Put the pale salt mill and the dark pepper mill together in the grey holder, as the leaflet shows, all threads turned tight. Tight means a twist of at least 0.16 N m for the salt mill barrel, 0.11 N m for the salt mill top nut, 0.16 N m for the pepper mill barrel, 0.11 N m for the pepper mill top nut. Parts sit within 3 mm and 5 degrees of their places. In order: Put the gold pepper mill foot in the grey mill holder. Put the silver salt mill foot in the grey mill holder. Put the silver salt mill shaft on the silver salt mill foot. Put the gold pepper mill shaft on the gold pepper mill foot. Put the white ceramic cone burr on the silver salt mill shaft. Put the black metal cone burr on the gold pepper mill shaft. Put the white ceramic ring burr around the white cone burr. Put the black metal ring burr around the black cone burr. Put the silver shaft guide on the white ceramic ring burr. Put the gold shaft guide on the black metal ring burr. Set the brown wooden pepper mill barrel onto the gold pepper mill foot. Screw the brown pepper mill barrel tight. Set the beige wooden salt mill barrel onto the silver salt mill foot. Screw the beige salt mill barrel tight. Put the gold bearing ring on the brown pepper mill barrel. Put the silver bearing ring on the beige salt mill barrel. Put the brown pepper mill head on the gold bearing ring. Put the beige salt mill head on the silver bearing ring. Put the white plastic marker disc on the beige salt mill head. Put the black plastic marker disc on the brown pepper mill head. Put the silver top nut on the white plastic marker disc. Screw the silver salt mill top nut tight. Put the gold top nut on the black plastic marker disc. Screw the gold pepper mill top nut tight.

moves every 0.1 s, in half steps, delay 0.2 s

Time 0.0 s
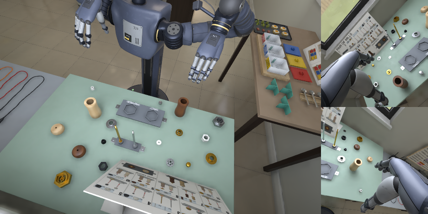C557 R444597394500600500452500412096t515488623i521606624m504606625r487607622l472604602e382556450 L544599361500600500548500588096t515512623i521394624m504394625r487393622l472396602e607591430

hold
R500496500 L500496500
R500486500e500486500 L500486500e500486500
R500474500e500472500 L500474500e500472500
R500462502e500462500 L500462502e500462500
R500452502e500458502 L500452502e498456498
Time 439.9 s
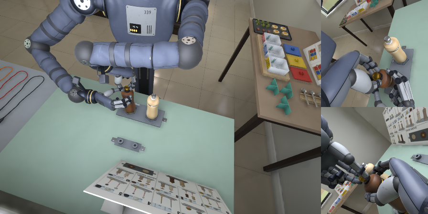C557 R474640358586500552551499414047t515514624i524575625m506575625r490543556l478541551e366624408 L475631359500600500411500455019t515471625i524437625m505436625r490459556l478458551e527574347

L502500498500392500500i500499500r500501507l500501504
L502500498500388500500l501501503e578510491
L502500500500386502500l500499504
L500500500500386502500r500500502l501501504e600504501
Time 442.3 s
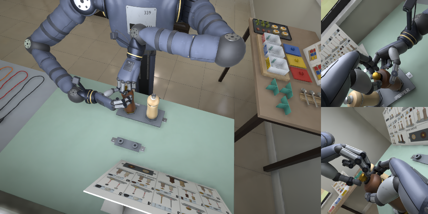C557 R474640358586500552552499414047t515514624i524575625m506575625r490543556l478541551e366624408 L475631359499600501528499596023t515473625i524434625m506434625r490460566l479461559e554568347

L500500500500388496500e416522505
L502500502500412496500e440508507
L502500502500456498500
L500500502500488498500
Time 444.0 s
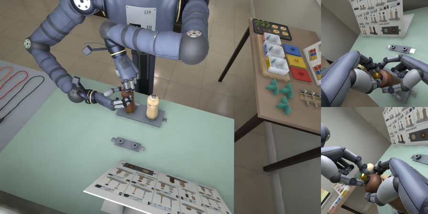C557 R474640358586500551551499414047t515514624i524575625m506576625r490543556l478541551e366624408 L474631358500600500445500583013t515468624i524439625m506440624r490460565l479461559e531568347

L502500500500614502500t500484495i499508497m500505498
L502500498500614500500t500483494i499509497r500500497l500500498e620486515
L500500500500614500500t500482494m500506498r500500497l500500498
L500498500500612502500i498509497l500500498e608486529
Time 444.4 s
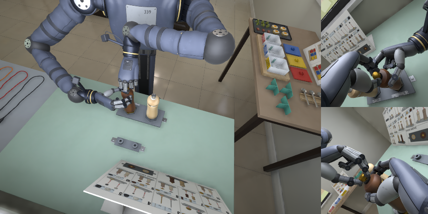C557 R474640358586500551551499414047t515514624i524575625m506576625r490543556l478541551e366624408 L475631359500600501522499598012t516467624i524439625m506440624r490460561l479460555e550565347

L502500500500600502500t500483494r500499497l500499498
L500500500500586502500
L500500500502578502500
L498500498502572502500m500507497r500499499l500499499
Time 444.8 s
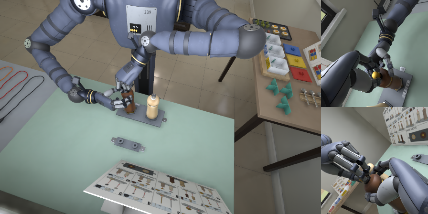C557 R474640358586500551551499414047t515514624i524575625m506575625r490543556l478541551e366624408 L475631359501600500585499553011t516466624i524439625m506440624r490460558l479460553e571562352

L498500498500566502500
L498498498500562502500e502536494
L498498498500568502500t499484494r499499499l500499499e506584488
L500500500500580502500e490620484
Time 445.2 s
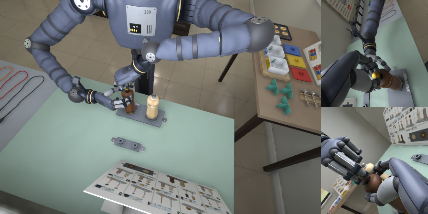C557 R474640358586500551551499414047t515514624i524575625m506575625r490543556l478541551e366624408 L475631359501600500600499502011t516466624i524439625m506440624r490459557l478459552e575559354

L500500500500590500500
L500500500500600500500
L498500500500610500500
L498500502500614498500
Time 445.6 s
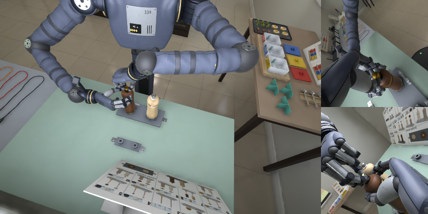C557 R474640358586500551551499414047t515514624i524575625m506575625r490543556l478541551e366624408 L475631358500600500586500449011t516466624i524439625m506440624r490458556l478458551e572578351

L500500502500614498500e396500483
L500500502500614498500e396480487
L500500502498614498500e398476495
L500498500498614498500e404464499
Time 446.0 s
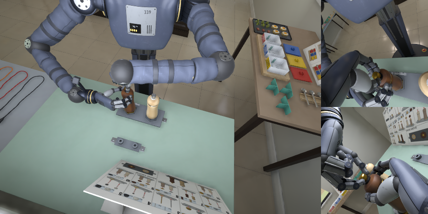C557 R474640358586500552552499414047t515514624i524575625m506575625r490543556l478541551e366624408 L475631358499600500522500403011t515466624i524439625m506440624r490458556l478458551e554583347

Rt503533492i497482496m500483494 L500500500498614498500e414458505
L502500500498614498500e426466509
L502498500498606498500
L502500500498568498500
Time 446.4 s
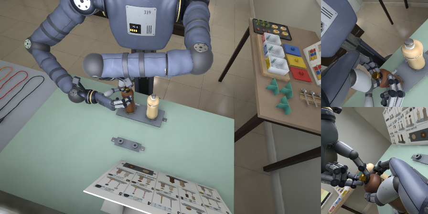C557 R474640358586500552552499414047t515514624i524575625m506575625r490543556l478541551e366624408 L474631359499600501443500418012t515467624i524440625m506440624r490458556l478458551e534576346

hold
Lt499486496i499507498m500505498r500499500
Lt499489497i499506498m500504498
hold
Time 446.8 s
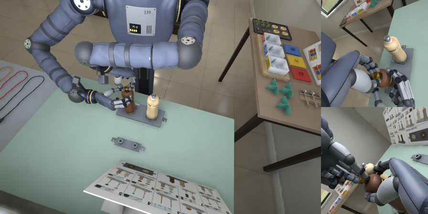C557 R474640358586500551551499414047t515514624i524575625m507575625r490543556l478541551e366624408 L474631359500600501410500456012t515467624i524440625m506440624r490458556l478458551e527574347

Lt500490498i499504499m500503499
Lt500496499i500501500m500501500
Lt500501500i500499500m500499500
L502500500500498500500t500502500i500498500m500498500
